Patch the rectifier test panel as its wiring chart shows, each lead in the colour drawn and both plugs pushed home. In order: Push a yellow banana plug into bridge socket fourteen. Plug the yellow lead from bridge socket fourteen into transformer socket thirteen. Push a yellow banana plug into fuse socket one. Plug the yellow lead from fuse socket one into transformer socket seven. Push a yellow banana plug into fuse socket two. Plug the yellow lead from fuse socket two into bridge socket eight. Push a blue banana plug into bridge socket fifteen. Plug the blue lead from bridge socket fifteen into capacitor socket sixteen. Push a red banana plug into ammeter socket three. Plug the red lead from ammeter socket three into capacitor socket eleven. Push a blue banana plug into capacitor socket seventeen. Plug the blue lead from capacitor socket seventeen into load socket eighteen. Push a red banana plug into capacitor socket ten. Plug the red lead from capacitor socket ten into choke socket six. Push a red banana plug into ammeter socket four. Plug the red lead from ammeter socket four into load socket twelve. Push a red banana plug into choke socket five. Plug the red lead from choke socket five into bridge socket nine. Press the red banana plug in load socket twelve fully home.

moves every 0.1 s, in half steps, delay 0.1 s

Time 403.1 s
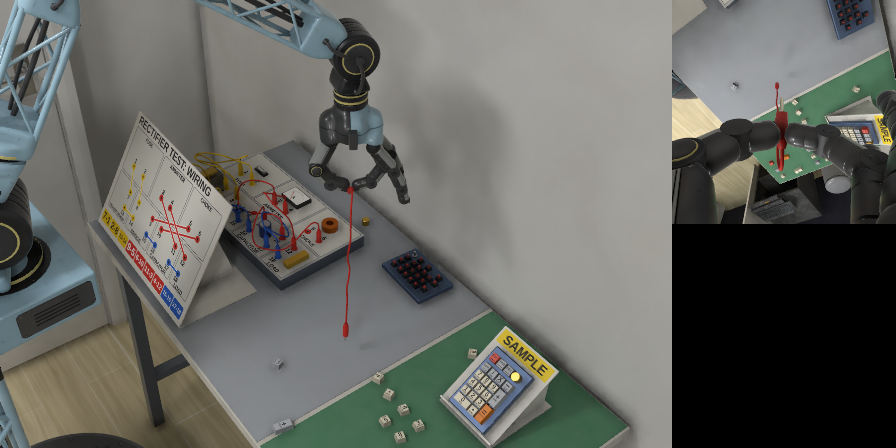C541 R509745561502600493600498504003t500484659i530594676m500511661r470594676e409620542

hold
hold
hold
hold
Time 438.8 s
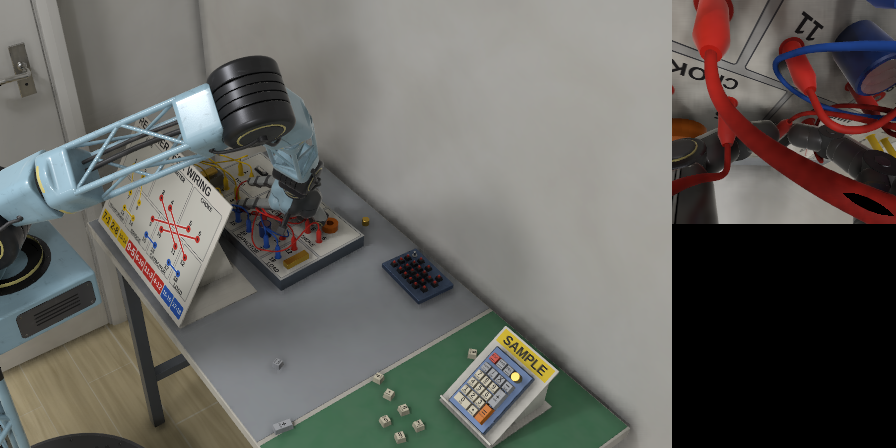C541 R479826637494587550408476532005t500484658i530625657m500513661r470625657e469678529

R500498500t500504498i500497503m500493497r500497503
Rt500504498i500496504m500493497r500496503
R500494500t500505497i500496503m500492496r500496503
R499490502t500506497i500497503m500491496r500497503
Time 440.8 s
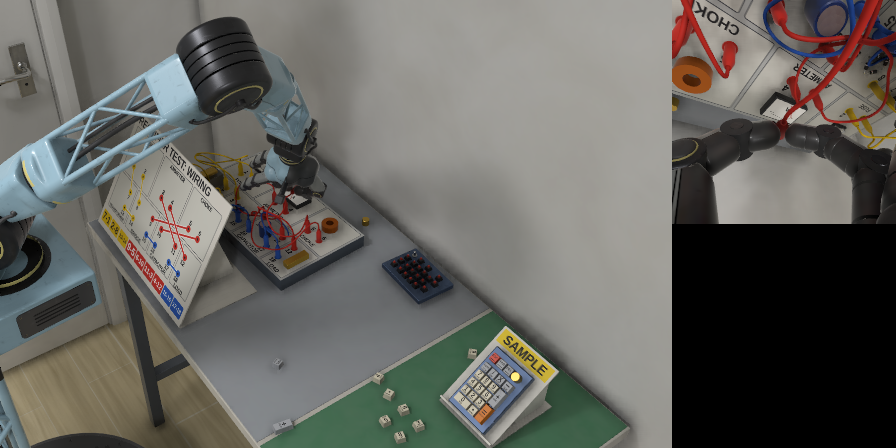C541 R478807637498592540405486527003t500484659i530607671m500511660r470607670e456658535

R484482505469478479500t500515491i500498501m500479487r500498501
R483482507467478480500
R483482507466478482500t500515489i500497502m500478485r500498501
R485484508465478484500
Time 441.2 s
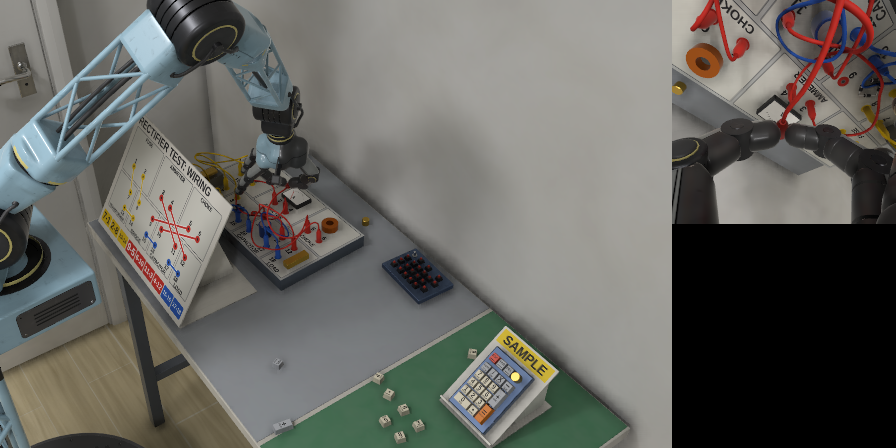C541 R475803638506598521401503513003t500485660i530605671m500511660r470605671e445648552

R485486506465478484500t500516488i500497501m500477484r500497501
R483486507465478486500
R483486507464478488500t500517488i500498501m500475483r500498501
R483488507466480489500
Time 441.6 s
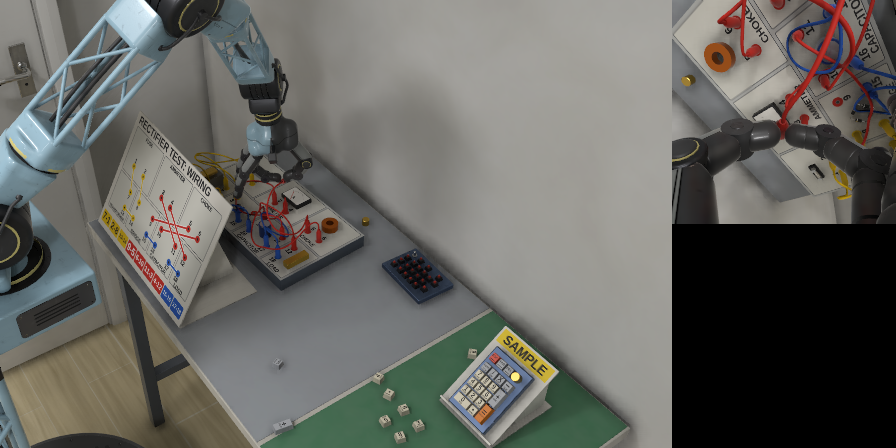C541 R471800638514599500401514495003t500485659i530601673m500511660r470601672e438646565

R486494504472484490500t500518487i500498501m500474482r500498502
R490498505479488493500
R493500502484492497500t500519486i500497501m500473481r500497502
R496500501488494498500
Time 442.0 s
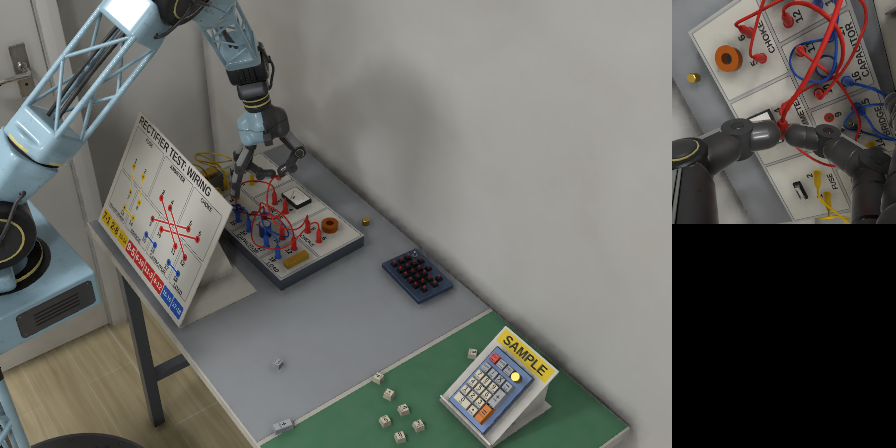C541 R469799639520597485403517482003t500485660i530599674m500511660r470600674e435648573

R495498503488494498500i500498501m500472480r500497501
R493500502486492497500t500520485i500498501m500472479
R488502504480488496500
R484504505472484495500t500521484i500498501m500471478r500498501
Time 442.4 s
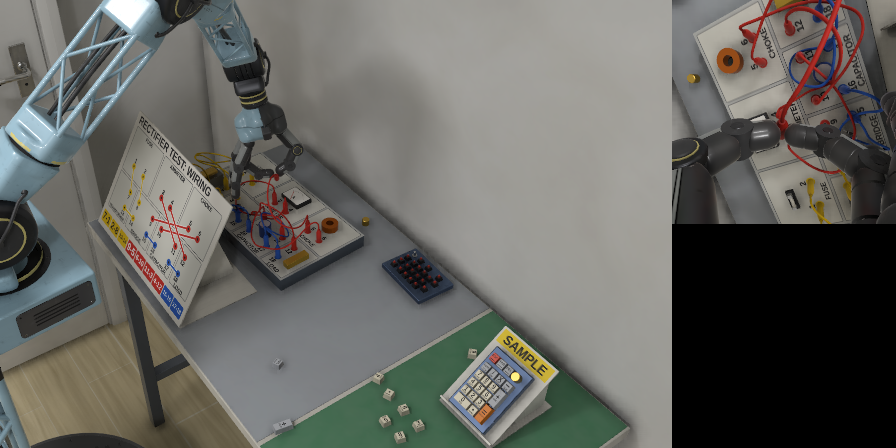C541 R468798639522595477404517475003t500485660i530597675m500511660r470597675e434650578

R480504508466480495500
R481504506461480495500
R486504504470484496500
R489502503477490499500
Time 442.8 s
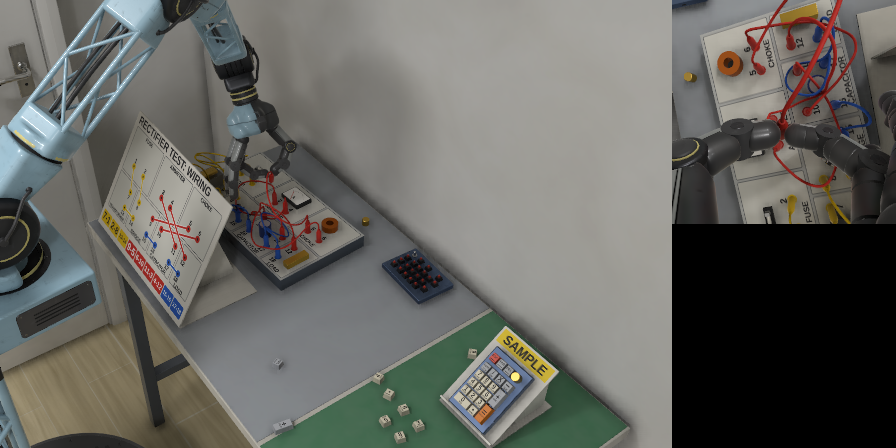C541 R465799640529587460409512460003t500485660i530596675m500511660r470595676e431656590

R494500500485494499500
R494502500487496500500
R493500502488494498500
R492502504485494499500
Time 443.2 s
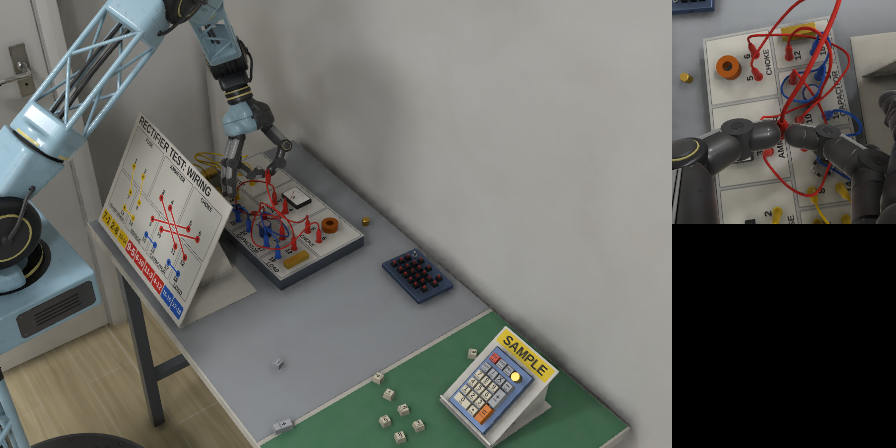C541 R463799640531582452411507455003t500485660i530596675m500511660r470595676e430659594

R489502503477490499500
R486506504468486500500
R479510506466486501500
R477518505468488502500
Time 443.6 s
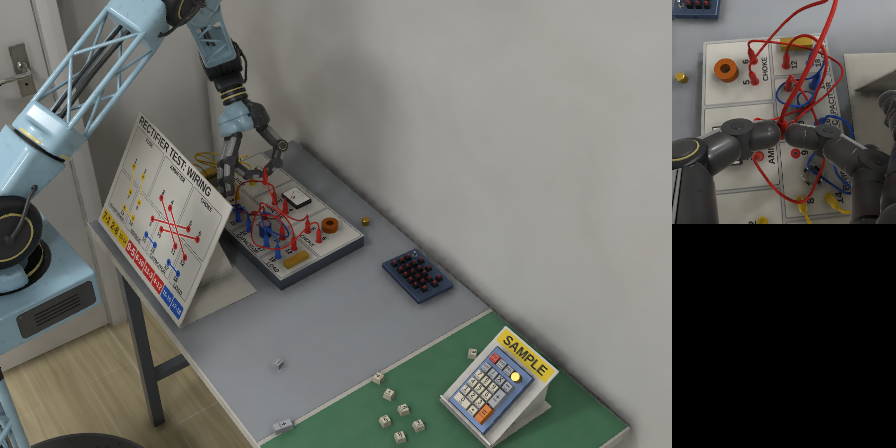C541 R461799640535573442415499447003t500484660i530596676m500511660r470595676e428666603

R478532503472490501500i500499501m500471479e495558551
R475544504478492501500e497560547
R480536504487494500500e497544533
R489516501494498500500e495520515
